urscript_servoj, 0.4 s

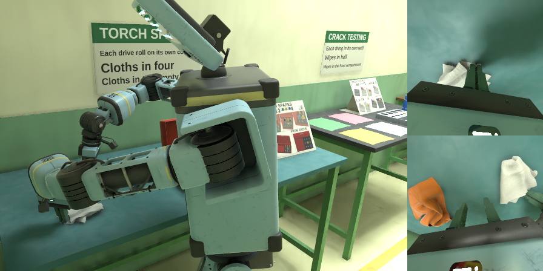R joints 99 48 -109 102 -98 67 -131, 465 -255 102, 11 2 -99, -14 99 0, 38. L joints 78 -4 -93 48 -93 67 129, 502 -76 15, -5 -24 -97, 98 -20 0, 3. Torso joints 517. Base. Camera 36 883 665, 0 -95 -32, -100 -1 4
servoj([1.7289, 0.8355, -1.9110, 1.7873, -1.7132, 1.1776, -2.2912]) # right
rq_move(168) # right
servoj([1.3612, -0.0778, -1.6204, 0.8312, -1.6201, 1.1685, 2.2506]) # left
rq_move(249) # left
set_torso([0.517])
set_base([0.000, 0.000, 0.0000])

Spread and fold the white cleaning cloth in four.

servoj([1.7085, 0.7216, -1.8785, 1.6106, -1.6242, 1.2155, -2.3022]) # right
servoj([1.3932, -0.0094, -1.6326, 0.9608, -1.6351, 1.1954, 2.3236]) # left
rq_move(255) # left
set_base([0.000, 0.000, -0.0002])
